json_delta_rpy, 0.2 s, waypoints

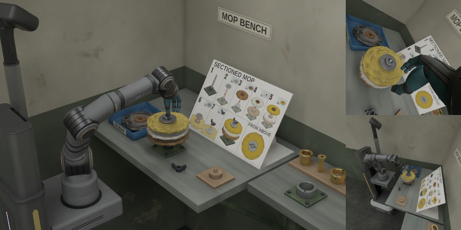R 412 -90 197, 1 0 -100, 86 50 0, 48, tips 13 9 105, 18 69 105, 3 70 106. Base. Camera -678 -1549 1180, 53 70 -48, 79 -61 -2

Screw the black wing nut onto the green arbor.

{"arm": {"position": {"x": -17.8, "y": -48.6, "z": -37.1}, "rotation": {"roll": -0.2, "pitch": 0.2, "yaw": 0.0}, "grip": 0.60, "thumb": {"thumb_x": 0.3, "thumb_y": -0.1, "thumb_z": 0.0}, "index": {"index_x": 0.0, "index_y": 0.1, "index_z": -0.3}, "middle": {"middle_x": 0.0, "middle_y": 0.3, "middle_z": -0.1}}, "base": {"forward": 0.0, "left": 0.1, "turn_left": 0.0}}
